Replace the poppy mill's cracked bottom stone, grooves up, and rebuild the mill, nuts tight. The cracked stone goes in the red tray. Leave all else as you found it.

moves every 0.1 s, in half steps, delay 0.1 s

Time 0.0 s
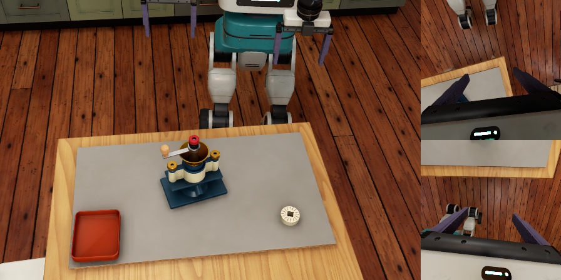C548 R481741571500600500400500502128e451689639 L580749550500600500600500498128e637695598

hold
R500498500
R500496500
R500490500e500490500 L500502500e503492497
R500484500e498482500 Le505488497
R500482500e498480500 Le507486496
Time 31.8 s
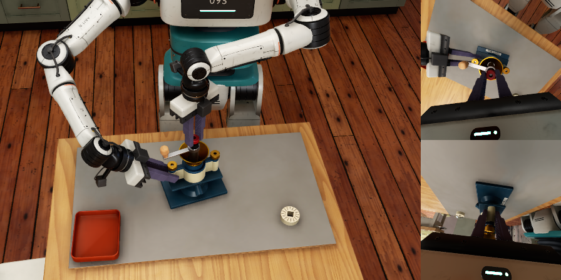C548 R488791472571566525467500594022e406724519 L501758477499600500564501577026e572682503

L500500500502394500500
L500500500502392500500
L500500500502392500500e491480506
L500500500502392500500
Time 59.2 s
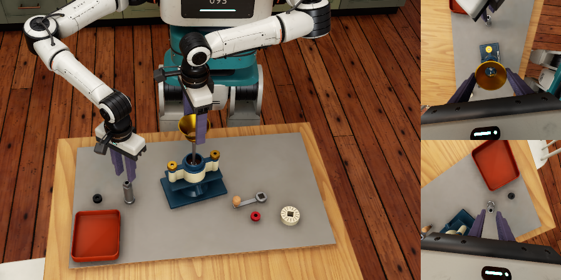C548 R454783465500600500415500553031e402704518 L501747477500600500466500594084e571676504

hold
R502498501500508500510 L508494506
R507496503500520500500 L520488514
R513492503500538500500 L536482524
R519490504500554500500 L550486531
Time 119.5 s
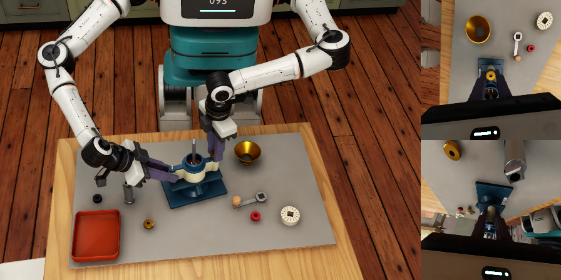C548 R488791472571566525467500594022e406725519 L516781482500600500552500415026e588697501

L500498500500396500500
L500498500500392500500e498488500
L500498500500392500500
L500500500500394500500
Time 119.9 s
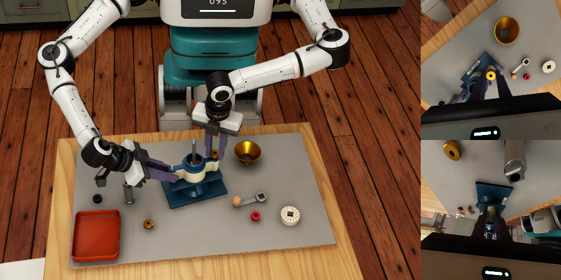C548 R488791472571566525467500594022e406725519 L516781482500600500597500477026e587696501

L500500500500392500500
L500498500500392500500
L500498500500392500500
L500498500500392500500
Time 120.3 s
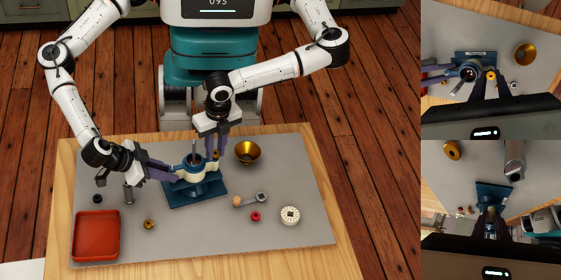C548 R488791472571566525467500594022e406725519 L516781482500600500588500547026e587696501

L500498500500392500500
L500498500500394500500e498490500
L500498500500394500500
L500500500500392500500
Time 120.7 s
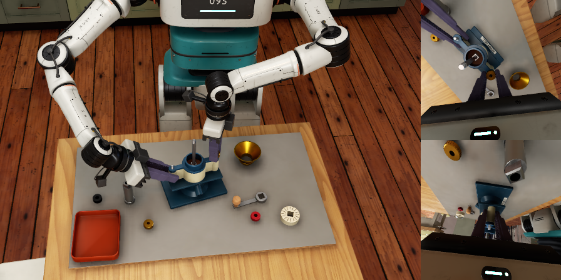C548 R488791472571566525467500594022e406725519 L516780482500600500516500599026e587694501

L500500500500392500500
L500500500500392500500
L500498500500392500500
L500498500500392500500e500484502
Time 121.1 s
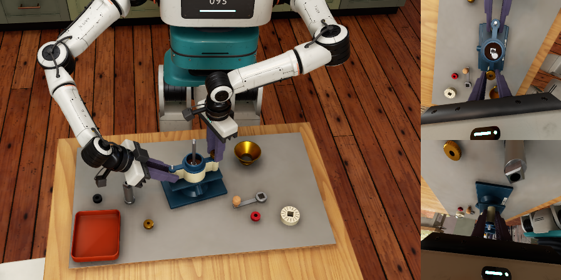C548 R488791472571566525467500594022e406725519 L516780482500600500438500578026e586694501

L500500500498392500500
L500500500498394500500
L500500500500394500500
L500498500500392500500
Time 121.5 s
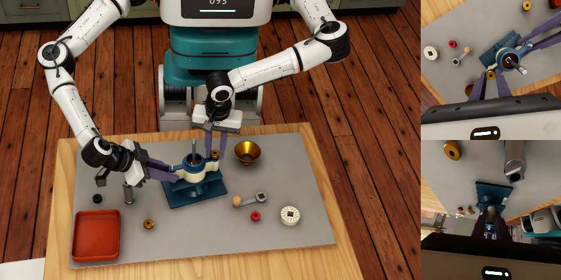C548 R488791472571566525467500594022e406725519 L516780482500600500400500507026e586691502

L500498500500392500500
L500498500500392500500
L502500500500392500500
L500500500500394500500
